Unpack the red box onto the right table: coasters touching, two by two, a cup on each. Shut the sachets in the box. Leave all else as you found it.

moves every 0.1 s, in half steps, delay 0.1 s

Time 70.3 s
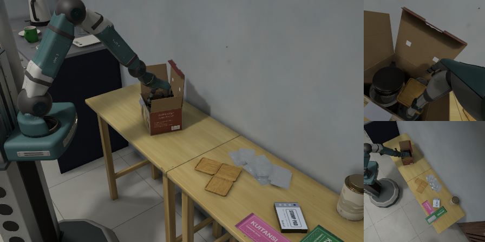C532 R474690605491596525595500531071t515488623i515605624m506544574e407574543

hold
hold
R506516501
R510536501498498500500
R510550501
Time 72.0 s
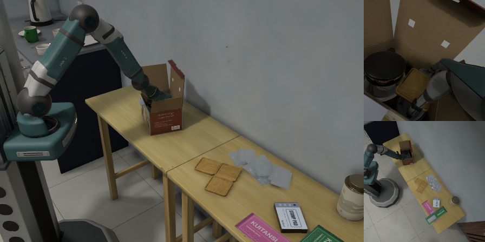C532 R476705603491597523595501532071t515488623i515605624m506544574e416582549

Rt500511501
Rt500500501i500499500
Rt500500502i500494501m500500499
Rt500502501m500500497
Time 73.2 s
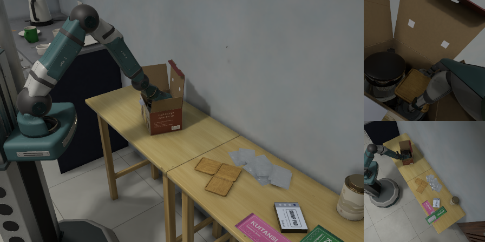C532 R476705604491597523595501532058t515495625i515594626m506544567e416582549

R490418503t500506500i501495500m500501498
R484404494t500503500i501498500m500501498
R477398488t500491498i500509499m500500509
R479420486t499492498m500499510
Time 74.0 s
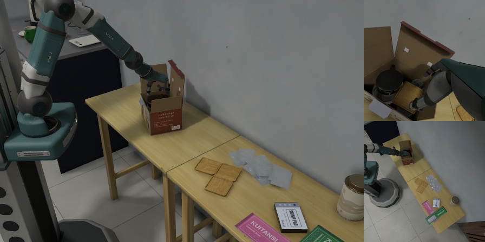C532 R472680602492597525595500532052t515500625i516591626m506543574e400569538

Rt500502500i500501500m499500500
R504516504498498500500t500499500i500505500m499500500
R509534511498496500500t500491499i500512499m500500501
R513544515498496498500t500487498i500513498
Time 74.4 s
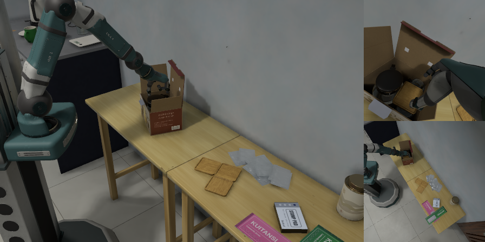C532 R472681602491597524595500533050t515502625i515591626m506543574e401569538

R513546515498496498500t500488498i500511498
R509546511498496498500
R507544509498496500500
R502544504
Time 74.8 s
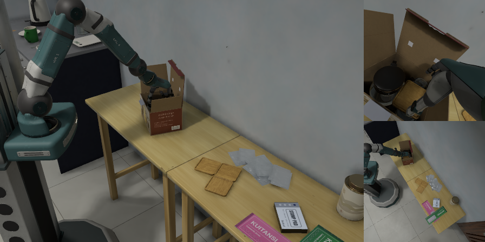C532 R474690605492597522593500536071t515488623i515606624m506543575e407574544

R500544500
R498540498
R496534498
R496530498
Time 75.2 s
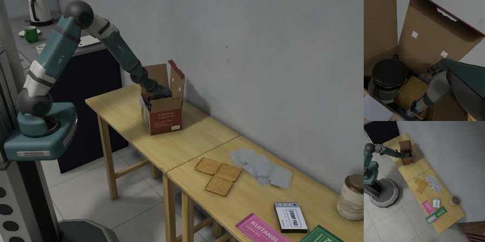C532 R475700606491597521593500536072t515487623i515606624m506543575e412579548

R496526498
R498522498
R500520500
R500514500
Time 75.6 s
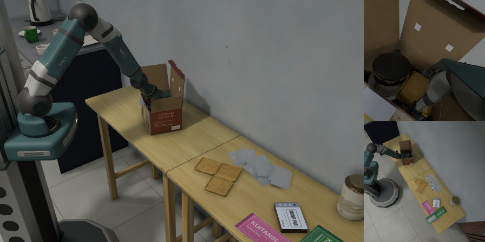C532 R474705606491597522593500536072t515487623i515606624m506543575e415581550

R500512502
hold
hold
hold
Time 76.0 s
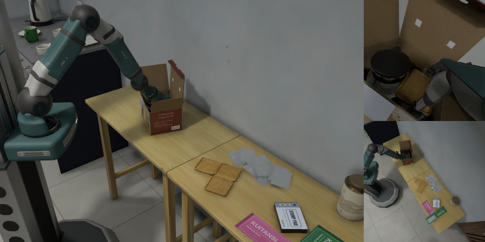C532 R474707605491597521593501536072t515487623i515606624m506543575e416583550

hold
hold
R498500502
hold
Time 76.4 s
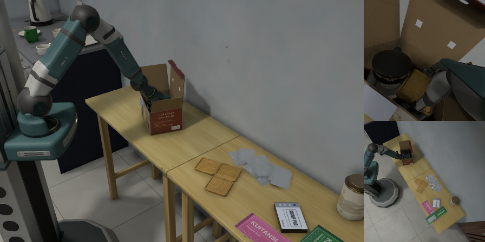C532 R474707606491597521593500536072t515487623i515606624m506543575e416583551

hold
hold
Rt500511502i500491502
Ri500488502
Ri500492501
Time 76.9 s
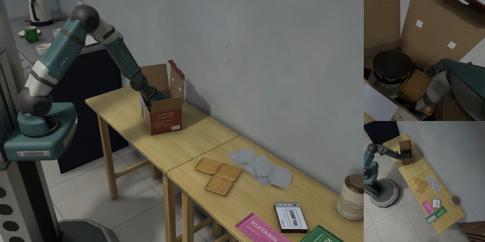C532 R474707606491597522593500536069t515489623i515604624m506543575e416583551

Rt500501500i500499500
Rt500506501i500495501m500500498
Rt500511502i500489502m500500497
Rt500515502i500486502m500500497
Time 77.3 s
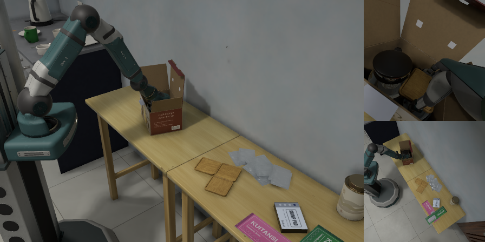C532 R474707606491597522593500536059t515496624i515597625m506544574e416583551

Rm500500497
Ri501486502m500500497
Rm500500497
Rm500500497
hold
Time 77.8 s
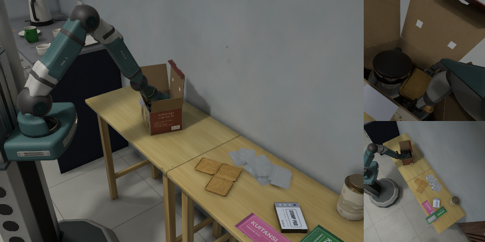C532 R474707606491597522593500536058t515497625i515597626m506544569e416583551

Rt501514501m500500497
hold
Rm500500497
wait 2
R500478498m500501498
R500454498
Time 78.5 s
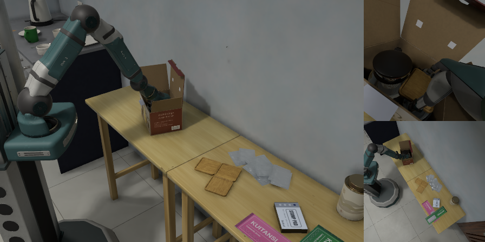C532 R474707606491597522593500536058t515497624i515597626m506544564e416583551

R498432500
R496422500
R490412497
R483402490
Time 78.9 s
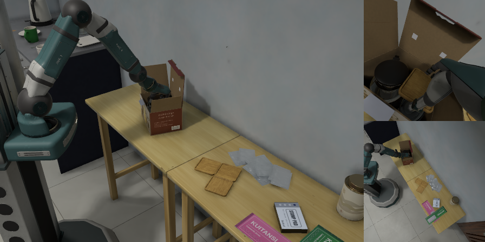C532 R473695606491597522593500536059t515497624i515597626m506545562e409576546

R482400476500502500500
R490408459500506500500
R509438427502516500500
R527472396502524502500
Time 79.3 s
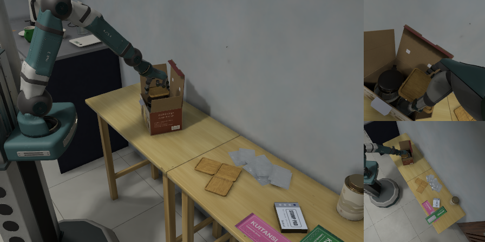C532 R471675601492597522594500535059t515497624i515597626m506545562e396567535

R538498381502530502500
R545514378502532500500
R548530380502532500500
R552544385502532500500
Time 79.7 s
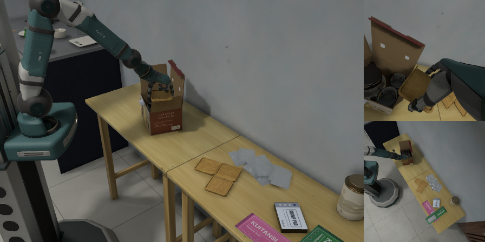C532 R477672579496597526599500515059t515497624i515597626m506545562e393564526

R555558391502530500500
R555566395502530500500
R552570401502528498500
R550570405502526498500
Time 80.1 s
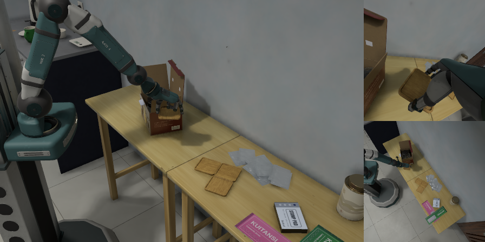C532 R488683557501596528600500494059t515497624i515597626m506545562e402567524

R546568406502524498500
R543566410502522498500
R539564411502522498500
R537562413502522500500
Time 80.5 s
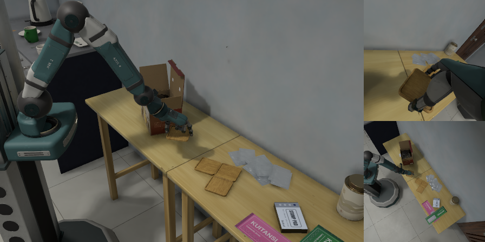C532 R497696539507595529597500476059t515497624i515597626m506545562e416574521

R535558415502520498500
R533556417500518498500
R530558419500518498500
R528554424502518498500
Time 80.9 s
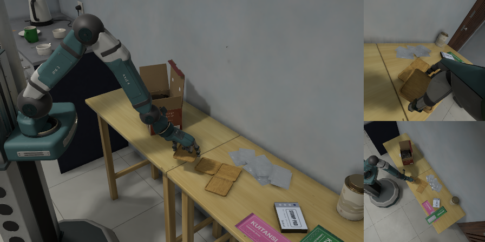C532 R505709523511595529593500462059t515497624i515597626m506545562e428583515

R517534449
R506510479500504500500
R501500494
hold
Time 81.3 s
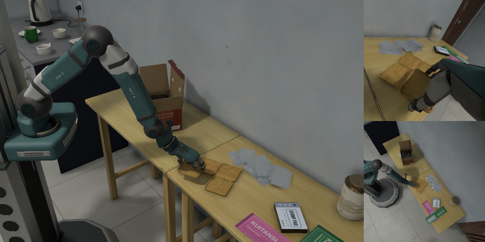C532 R509716513514595529589500455059t515497624i515597626m506545562e434589510

R500504498
R498522498
R498540498
R498548496
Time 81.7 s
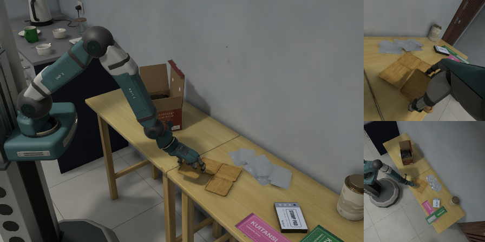C532 R509718512514595528589500455059t515497624i515597626m506545562e435590510

R498544498
R498532500
R502520502
R504510504500500498500
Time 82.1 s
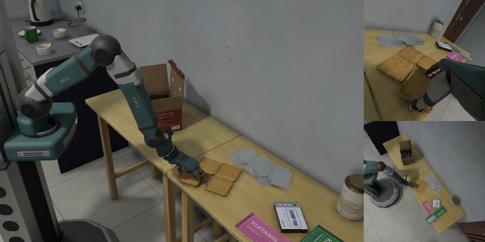C532 R509726512514595528589500455059t515497624i515597626m506545562e440596510

R503504506
R501500506
hold
hold
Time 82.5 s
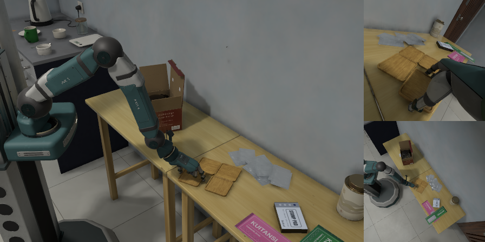C532 R509728513515595529589500455059t515497624i515596626m506545562e441598510

hold
R500500500500500500500t501507501i500493501
Rt500499500i500499500
Rt500498500i500502500
Rt500496500i500504500
Rt500493499i500508499m500499503
Rm500499507
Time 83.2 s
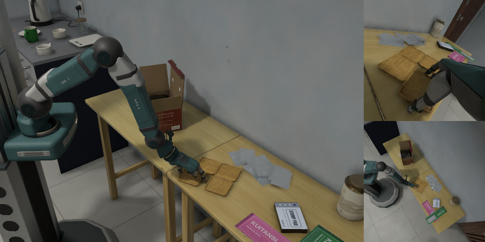C532 R509728513515595529589500455063t515493624i515600625m506545562e441598510

Rm500498507
Rm500500506
R500498500501500492500m500500505
R498492500498500480500m500501504
